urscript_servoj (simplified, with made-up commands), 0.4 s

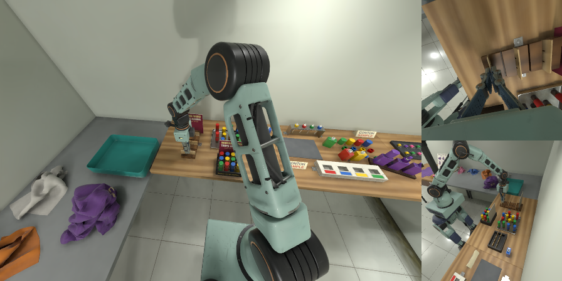R joints -27 43 15 95 -15 44 -41, 448 325 56, 0 0 -100, 100 0 0, 2. Torso joints 396. Base. Camera -3 144 679, 65 7 -76, 11 -99 0
servoj([-0.4664, 0.7427, 0.2701, 1.6639, -0.2674, 0.7687, -0.7094])
rq_move(252)
set_torso([0.396])
set_base([0.000, 0.000, 0.0000])

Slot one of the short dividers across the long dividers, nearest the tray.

servoj([-0.4690, 0.6663, 0.2539, 1.6590, -0.2145, 0.8401, -0.7044])
rq_move(255)
set_base([0.000, 0.000, 0.0001])
